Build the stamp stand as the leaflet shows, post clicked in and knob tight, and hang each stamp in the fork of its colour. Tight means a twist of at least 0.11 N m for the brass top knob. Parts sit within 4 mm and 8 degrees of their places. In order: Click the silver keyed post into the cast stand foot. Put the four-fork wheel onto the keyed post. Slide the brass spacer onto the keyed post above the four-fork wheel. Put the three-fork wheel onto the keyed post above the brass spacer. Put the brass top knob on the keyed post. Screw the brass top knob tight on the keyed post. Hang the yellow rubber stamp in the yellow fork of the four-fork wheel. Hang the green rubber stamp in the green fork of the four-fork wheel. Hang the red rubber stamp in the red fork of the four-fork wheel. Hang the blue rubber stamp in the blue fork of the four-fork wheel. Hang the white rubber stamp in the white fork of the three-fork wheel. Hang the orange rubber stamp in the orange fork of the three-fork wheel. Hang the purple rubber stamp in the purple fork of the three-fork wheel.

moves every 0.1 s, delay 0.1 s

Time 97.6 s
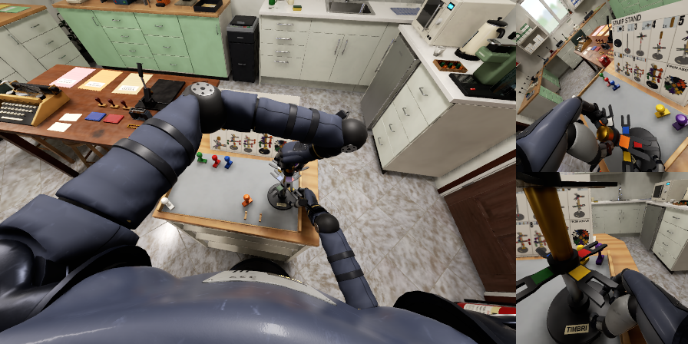C557 R538671327446578530547499588019t517524624i516572625m506544572r490541565l479540559e570629212 L528617332500600500592500460027t515474624i524432625m507433626r490460566l479461559e474555323 E508557

Lt500501500i500504501
L500501500500506500500i500502501
L499501500500517500500t500494499i499501499m500503499
L499501501500530499500t501491498i499502498m499505498r500500497l500500498e485501505
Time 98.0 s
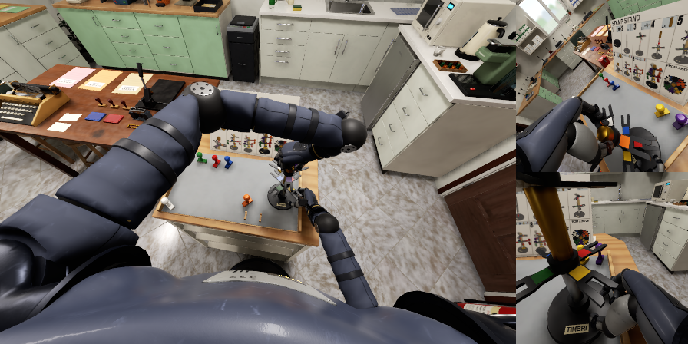C557 R538671327446578530547499588019t517524624i516572625m506544572r490541565l479540559e570629212 L528617332500600500590500457026t515475625i524435626m507433626r490460566l479461559e474555323 E508557

L500500501500542499500t501490498i499503498l501500497e475506507
L500500501500548500500t500491498i500503499m500504499r500500497e472492508
L499500501500550500500t499490498i500504500m500505499r500500497l501499498
L499500501500550500500t499489497i499505499r500500497l500500498
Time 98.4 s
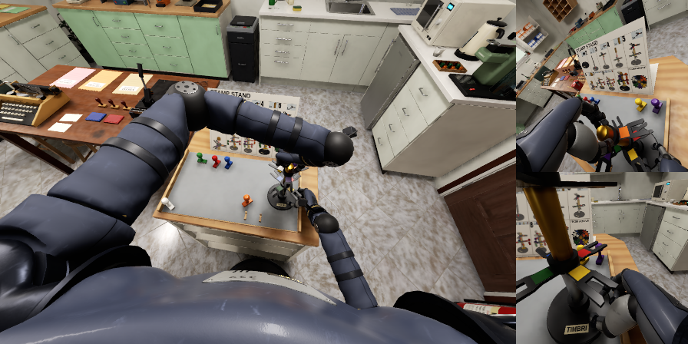C557 R538672327446578530547499588019t517524624i516572625m506544572r490541565l479540559e570629212 L528618331500600499554500416022t516472624i523435625m506434625r490460563l479461557e465555326 E508557

L499500501500550499500t499488497m500505498l500500498
L499501502499551499500r500500497l500500498
L499501502499551500500t498488497i500504499l500499498
L499500502500550499500r500499497l500499498e456488498
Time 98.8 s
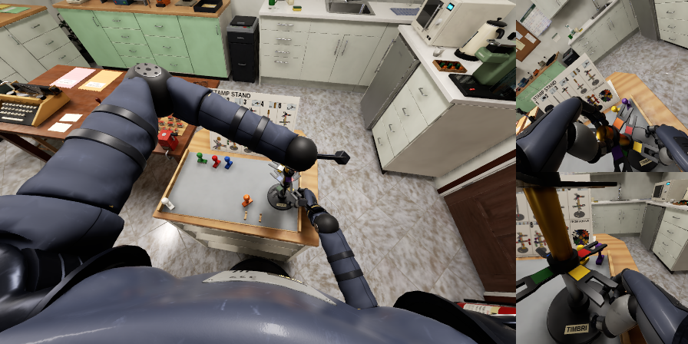C557 R538672327446578530547499588019t517524624i516572625m506544572r490541565l479540559e570629212 L528618331500600500491500400021t516472624i523436625m506435625r490460560l479460555e448549329 E508557

L499501502500550499500
L499501502499548499500l500499498
L499501502499541499500r500499499e482484496
L499501502499536499500
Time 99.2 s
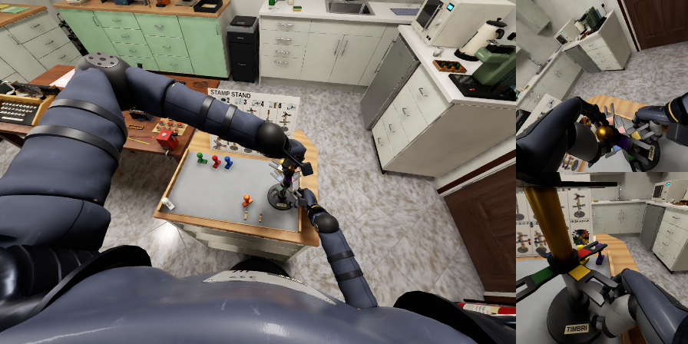C557 R538672327446578531548499588019t517524624i516572625m506544572r490541565l479540559e570629212 L528618331499600500420499439021t516471624i524436625m506434625r490459557l478459552e433544328 E508557

L500501503499532500500
L500500503499528499500t499489497m500507498r499498499
L500500503500526499500e496509500
L501500504500525499500e493534502
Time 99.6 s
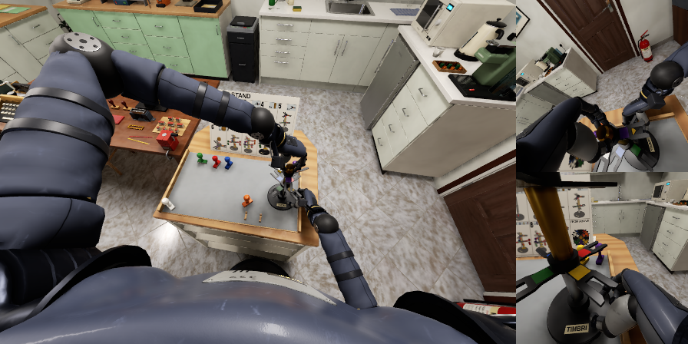C557 R538673327446578531548499588019t517524624i516572625m506544572r490541565l479540559e570629213 L528619331499600500402499479021t515471624i524436625m506434625r490459557l478458551e431537327 E508557

L501500503499529500500e494549502
L501500503499535500500e502558500
L501500502499539500500e512552499
L501501502499536499500
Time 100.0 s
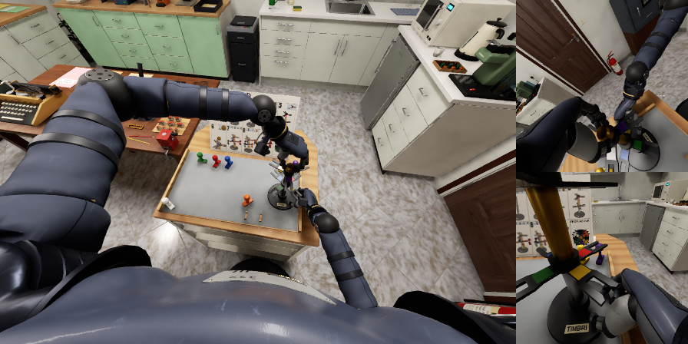C557 R538672327446578530548499588019t517524624i516573625m506544573r490541565l479540559e570629212 L528618331500600500404500527021t516472624i524436625m506435625r490457556l478458551e430554327 E508557

L501501502499531500500
L501500502499520500500
L501500502499510500500t498491497i499503499m500504498
Lt499497500i500501500m500501500
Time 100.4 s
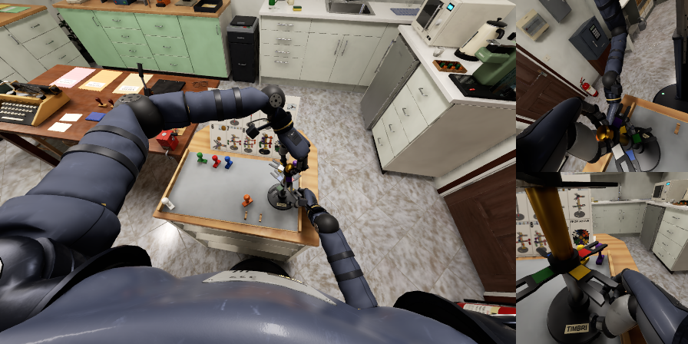C557 R538672327446578530548499588020t517523624i516572625m506544573r490541565l479540559e570629212 L527618331500600500425501566021t516472624i524436625m506435625r490457556l478458551e437563327 E508557

Lt500501500i500499500m500499500
Lt500502500i500498500m500498500
Lt500503500i500497500m500497500
Lt500504500i500496500m500496500
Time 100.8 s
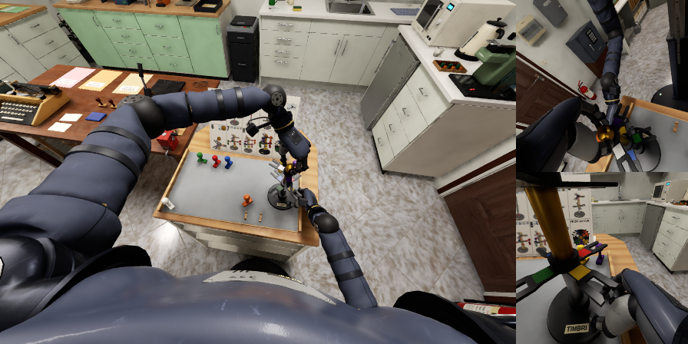C557 R538672327446578530548499588020t517523624i516572625m506544573r490541565l479540559e570629212 L528618332501600499427501568024t516473625i524435625m507433625r490457556l478458551e438564327 E508557

Lt499507500i500492500m500493500r500502504l501502502
Lr500501504l501502505
Lr500502507l500501504
Ll500501503
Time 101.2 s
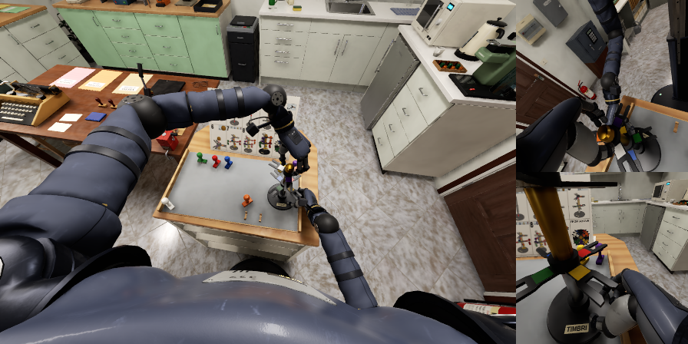C557 R538672327446578530548499588020t517523624i516572625m506544573r490541565l479540559e570629212 L528618332500600499426501568038t515480624i524427625m507426625r490459559l479460553e438564327 E508557

L500501501500498500500r500500503
L500501501500488500500r500500502l500500502
L500501501500475501500r500500502l501500502e482492499
L499500500500466501500r500500502
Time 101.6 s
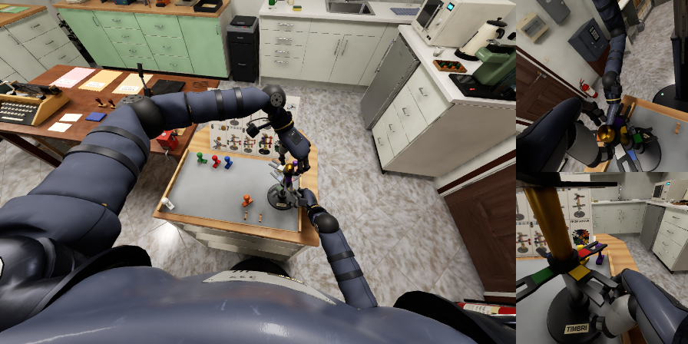C557 R538672327446578530547499588020t517523624i516572625m506544573r490541565l479540559e570629212 L528618332500600499422501562040t515481624i524426625m507425625r490459564l478461556e436564327 E508557

L499499500500461500500r500500502l501500502e478475499
L500500500500462499500
L501499501500465499500
L501500500500468500500e498476501
